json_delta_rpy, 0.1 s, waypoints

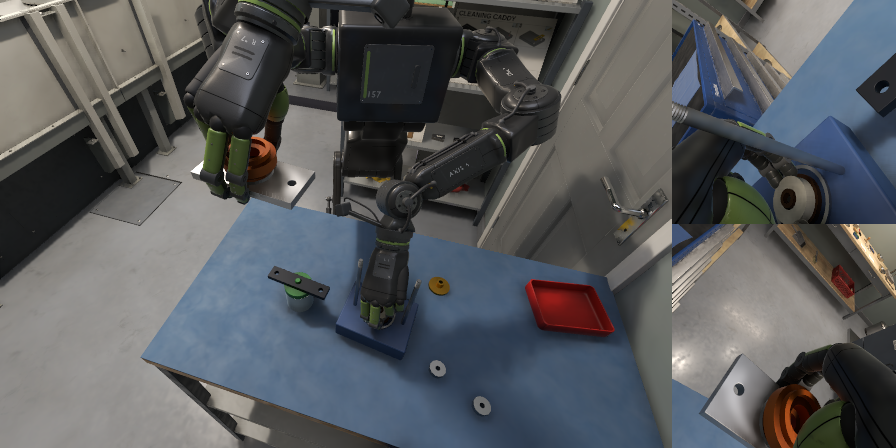R 621 -243 409, -7 -15 -99, 92 -39 -1, 53, tips 15 12 124, 24 80 125, 6 80 125, -10 43 56, -22 42 51. L 607 -57 65, 7 18 -98, -92 39 0, 35, tips 15 -20 124, 24 -70 125, 6 -69 125, -9 -40 61, -21 -39 55. Base. Camera 908 -154 639, -67 2 -74, 0 100 2

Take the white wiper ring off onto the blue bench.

{"right": {"position": {"x": 0.1, "y": 0.6, "z": 0.7}, "rotation": {"roll": 0.1, "pitch": -0.1, "yaw": -0.4}, "grip": 0.40, "thumb": {"thumb_x": 0.0, "thumb_y": 15.1, "thumb_z": -1.9}, "index": {"index_x": -0.4, "index_y": -7.1, "index_z": -0.9}, "middle": {"middle_x": 0.1, "middle_y": -8.1, "middle_z": -2.2}, "ring": {"ring_x": -0.1, "ring_y": 0.2, "ring_z": -0.1}, "little": {"little_x": 1.1, "little_y": -1.7, "little_z": 1.6}}, "left": {"position": {"x": -0.1, "y": -0.1, "z": 0.1}, "rotation": {"roll": -0.2, "pitch": -0.2, "yaw": 0.0}, "grip": 0.21, "thumb": {"thumb_x": 0.2, "thumb_y": -4.9, "thumb_z": -0.9}, "index": {"index_x": -0.1, "index_y": 1.5, "index_z": -0.2}, "middle": {"middle_x": -0.1, "middle_y": 3.7, "middle_z": -1.2}, "ring": {"ring_x": 0.0, "ring_y": -0.6, "ring_z": -1.7}, "little": {"little_x": 0.1, "little_y": -1.0, "little_z": -1.7}}, "base": {"forward": 0.0, "left": -0.1, "turn_left": 0.0}}
